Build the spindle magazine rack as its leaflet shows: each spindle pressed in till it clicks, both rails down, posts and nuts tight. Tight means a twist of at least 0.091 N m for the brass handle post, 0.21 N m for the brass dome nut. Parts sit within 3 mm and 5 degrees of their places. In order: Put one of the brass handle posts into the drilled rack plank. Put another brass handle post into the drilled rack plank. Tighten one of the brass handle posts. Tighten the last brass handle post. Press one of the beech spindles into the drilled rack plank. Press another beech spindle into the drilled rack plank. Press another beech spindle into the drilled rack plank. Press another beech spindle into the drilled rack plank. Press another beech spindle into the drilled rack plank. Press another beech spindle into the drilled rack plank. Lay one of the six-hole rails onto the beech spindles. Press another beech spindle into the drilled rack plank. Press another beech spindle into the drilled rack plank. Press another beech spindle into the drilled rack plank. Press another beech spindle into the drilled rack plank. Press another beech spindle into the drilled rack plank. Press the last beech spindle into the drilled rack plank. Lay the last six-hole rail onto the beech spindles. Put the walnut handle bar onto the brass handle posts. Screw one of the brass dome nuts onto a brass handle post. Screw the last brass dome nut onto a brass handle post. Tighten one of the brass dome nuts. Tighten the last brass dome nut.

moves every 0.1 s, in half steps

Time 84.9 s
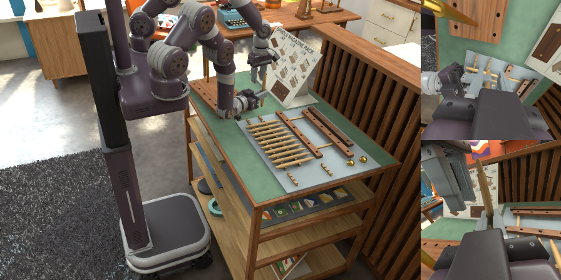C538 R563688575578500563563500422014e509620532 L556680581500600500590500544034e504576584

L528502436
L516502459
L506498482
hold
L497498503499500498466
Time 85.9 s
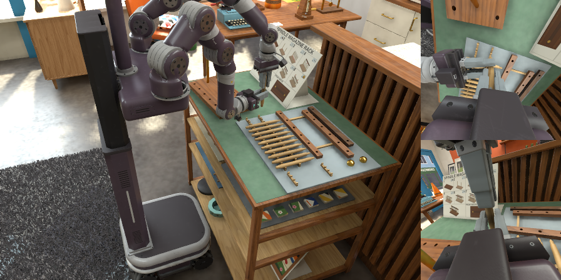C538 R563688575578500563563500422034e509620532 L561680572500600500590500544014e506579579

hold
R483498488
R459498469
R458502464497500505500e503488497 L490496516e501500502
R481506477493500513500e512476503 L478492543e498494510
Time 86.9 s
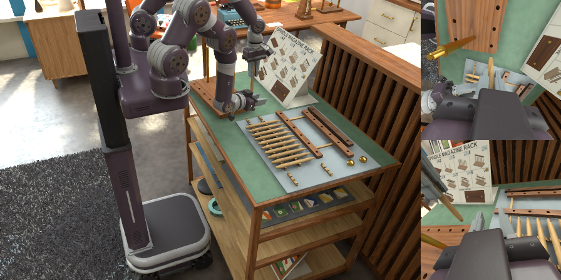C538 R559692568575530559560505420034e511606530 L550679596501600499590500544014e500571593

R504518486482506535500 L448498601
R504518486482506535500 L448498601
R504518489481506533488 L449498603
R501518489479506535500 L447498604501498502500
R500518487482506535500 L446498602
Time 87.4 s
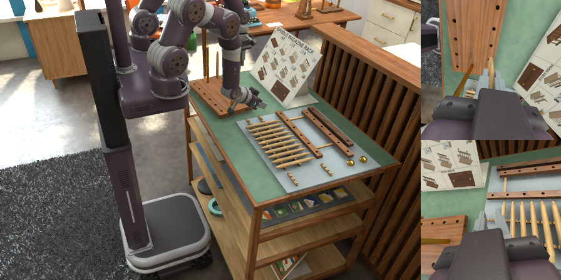C538 R560698565564561547553509416022e513594530 L537679623501600499589500545014e493568608

R500518487482508535500 L448498601
R500518487481508533500 L449498603
R500518490479506535500 L454498596
R497518490479506535500 L460498581
R494518489481508533500 L473498553
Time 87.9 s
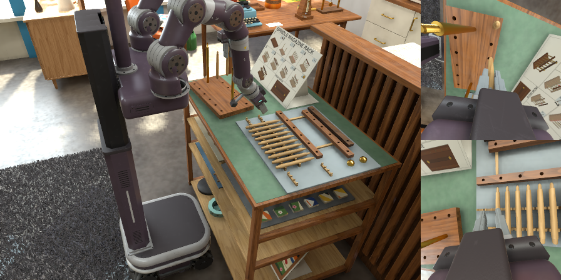C538 R560703562544585531545509411022e516589531 L525679648501600499589500545014e486568622

R494518489481508533500 L486498524
R496518488479508535500
R493518488479508535500 L499498496
R492516491481508533500
R491516492479506532500
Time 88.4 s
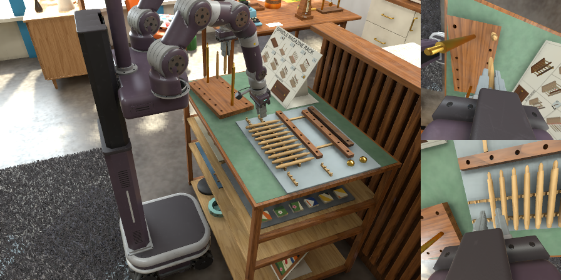C538 R559709560517598512536505407022e521591534 L523679651500600500589500545014e485568624

R491516492481504531500
R492518493483504524500
R493514495491504515500
R496506498497502505500
R497502497
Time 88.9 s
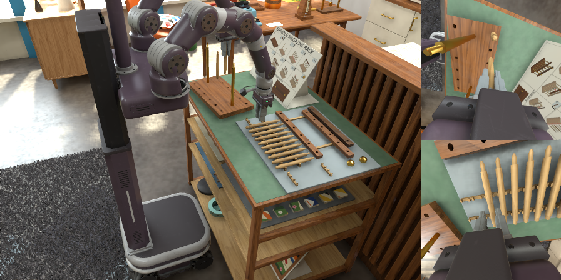C538 R558713559500600500532500405022e525597537 L523679651500600499589500545014e485568624

hold
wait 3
L500498497
hold
hold
R499502498 L497500500
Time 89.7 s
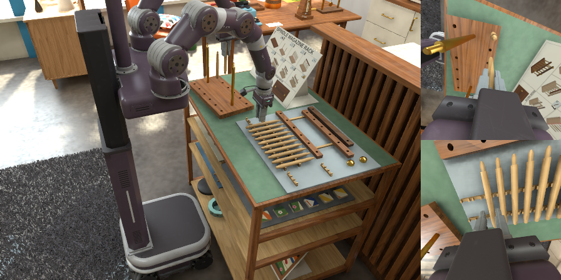C538 R558713559500600500533500405022e525597537 L523679651500600499589500545014e485568624

R499520498 L488516504
R500538497500498500500 L480536511
R499542498 L482548509
R499532498 L491550508
R497526497 L496544501
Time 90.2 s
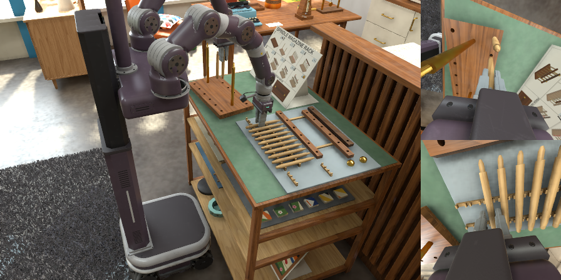C538 R558721559500600500533500406022e527605537 L520688654500600499589500545014e487574628

R497520497 L497536497
R499510498 L499530496
R499502498502500499478 L499528498
L499524498
R499498498500500500500 L499518498
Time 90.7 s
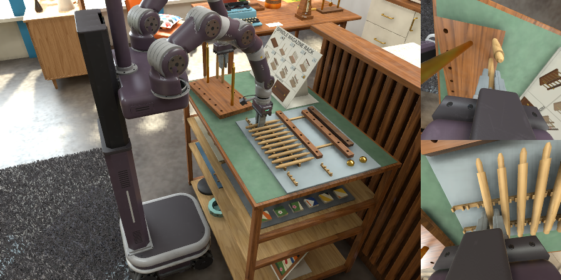C538 R558724559500600500533500406014e527607537 L520697653500600499589500545014e489581630

L499514498
L499516498
hold
hold
hold
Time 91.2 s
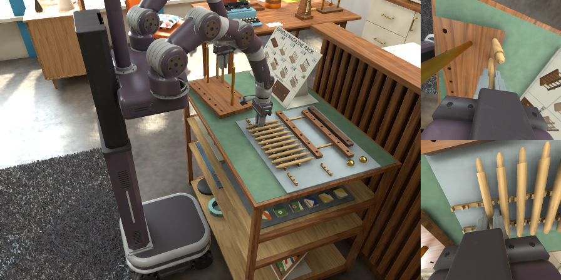C538 R558724559500600500533500406014e527608538 L520697653500600500589500545014e489582630

hold
hold
R501498502
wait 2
R498500501
hold
R500486500 L499512498500500500520
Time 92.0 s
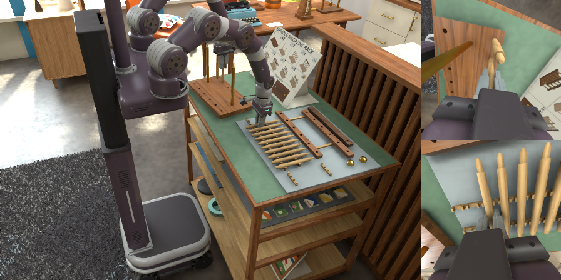C538 R558724559500600500533500406014e527608538 L520697653500600500589500545014e489582630

R501460502502500499500 L499502498
R503448503505498491500 L506492485
R501458502512496480500 L517478463
R503470500519494472500 L527474437
R506476501520494471500 L535472418
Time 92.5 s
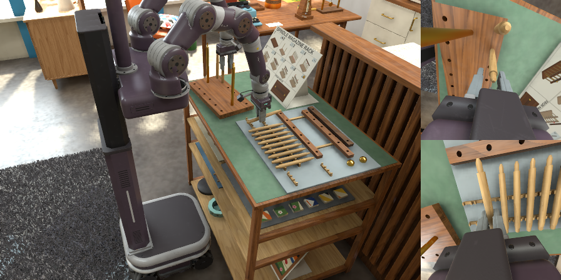C538 R559714560515598510537504407014e524596535 L525694645500600500589500545034e491579625

R508476504519494469500 L542468412
R508476507521494468500 L544468411
R506476511519494467500 L542466412
R503476510519494467500 L541466413
R505474509519492467500 L542464412500502500500
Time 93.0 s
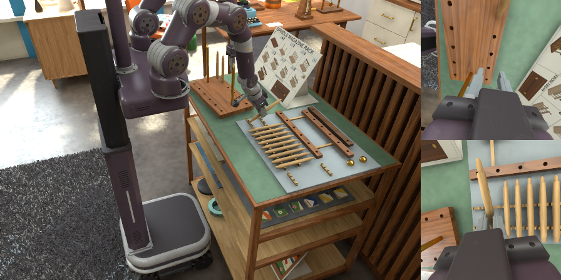C538 R561708562541587528544508410014e518592533 L536686622500600500589500545034e496573610

R503474510519492467500 L544464411
R504476512518492468500 L545468412
R504476512518494468500 L545474412
R504474515518494468500 L545480410
R503474516519494467500 L543488409
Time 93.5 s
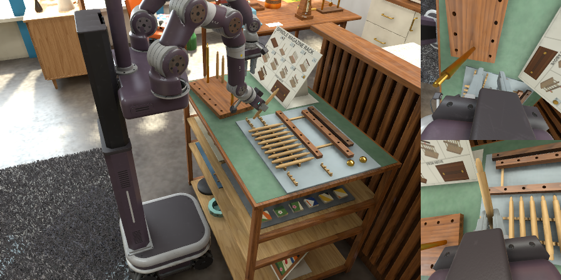C538 R562701566561566544552509415014e515594531 L547680599499600501590500544034e499571595

R503474516519492467500 L541492416
R501476514518492468500 L535496428
R503476516518494468500 L524498450
R501476517519494467500 L508500475
R499476518519494467500 L501498494
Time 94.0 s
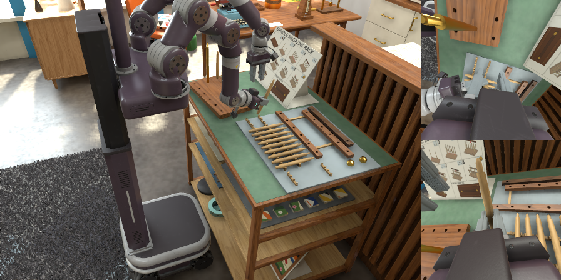C538 R563695570573538557559506420014e513603532 L554679586500600501590500544034e503574586

R498476520518496465500
R498476520518496465500
R498476517518496468500
R497478515517496471500
R497480512514496473500
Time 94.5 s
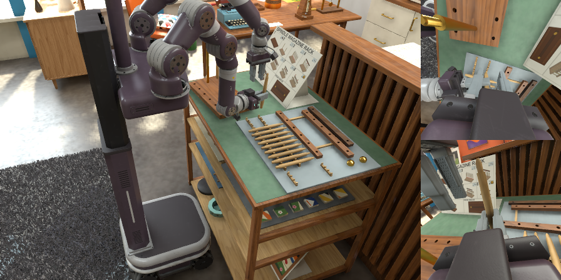C538 R563689574578507563563501422014e511615533 L554679586500600500590500544034e503574587

R496486508511496481500
R497492503505498491500
hold
hold
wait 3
L497498503
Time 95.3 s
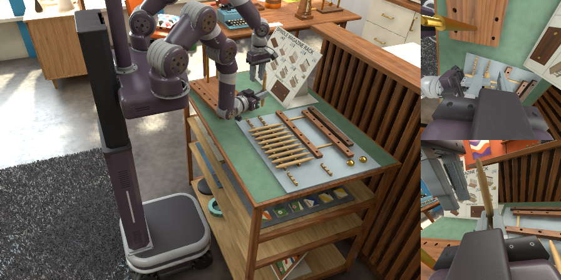C538 R563688575577500564564500423014e511619533 L554679586500600500590500544034e503574587

hold
hold
hold
L516502462
L532504428
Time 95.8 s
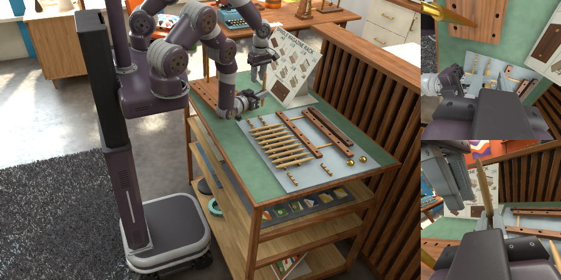C538 R563688575577500564564500423014e511619533 L556680582500600500590500544034e503575585

L534504424
L523502443
L512500470
hold
R497498503
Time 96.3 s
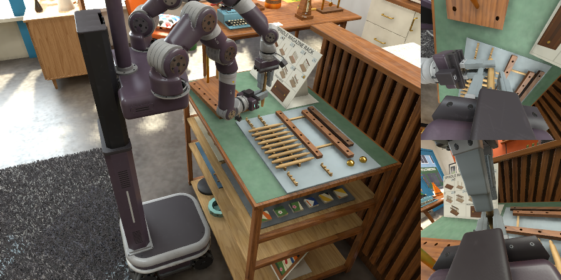C538 R563688575577500564564500423014e511619533 L561681572500600500590500544034e506580578

L498498501499498498466
hold
hold
hold
R497498500500500500520
